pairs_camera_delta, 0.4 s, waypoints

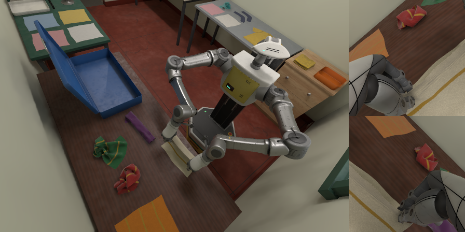R -27 146 990, -3 42 91, -68 65 -33, 0, tips 18 46 136, 27 57 137, 7 55 137, -11 46 60. L 110 290 929, 0 45 90, 85 -47 23, 0, tips 18 -47 132, 26 -60 135, 7 -58 133, -11 -47 60. Base. Camera 1776, 14 -53 -84

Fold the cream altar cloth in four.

R: position x=-15 y=+22 z=+12 rotation rx=+4.0 ry=+3.3 rz=-1.6 thumb thumb_x=+1 thumb_y=+14 thumb_z=-5 index index_x=-3 index_y=-9 index_z=-3 middle middle_x=-1 middle_y=-8 middle_z=-4 ring ring_x=+0 ring_y=-1 ring_z=+1 | L: position x=-14 y=+21 z=+11 rotation rx=+2.9 ry=+3.5 rz=-3.2 grip=+1 thumb thumb_x=+0 thumb_y=-6 thumb_z=-2 index index_x=-1 index_y=+4 index_z=-1 middle middle_x=+0 middle_y=+1 middle_z=+0 ring ring_x=+0 ring_y=+0 ring_z=+0 | base forward=+0 left=+0 turn_left=+0.0
